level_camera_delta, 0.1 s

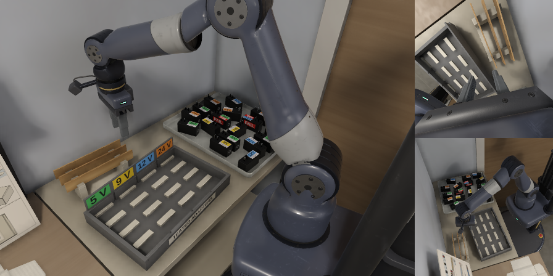R -221 500 677, 1 100 1, -61 0 79, 40. Base. Camera 705, 2 62 79, 100 -3 0

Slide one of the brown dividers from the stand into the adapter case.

R450523487499489501500 B500500500
